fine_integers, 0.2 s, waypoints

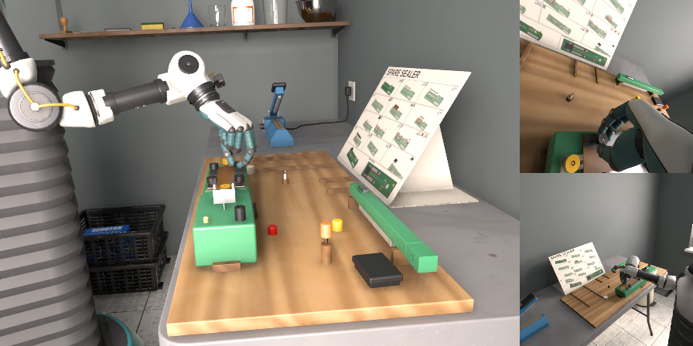R 477 -364 91, 0 0 -100, 60 -80 0, 10, tips 14 34 123, 24 60 124, 7 57 124, -9 41 57, -22 41 51. Base. Camera 121 -1201 315, 42 87 -27, 89 -45 -5
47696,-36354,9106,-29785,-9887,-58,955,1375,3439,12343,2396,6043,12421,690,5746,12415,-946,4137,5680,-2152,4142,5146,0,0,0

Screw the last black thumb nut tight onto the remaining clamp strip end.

47925,-36252,9292,-31368,-1967,43,0,2005,6261,11043,2120,4763,11926,562,4522,11764,-999,4190,5629,-2119,4145,5136,3,-1,-1
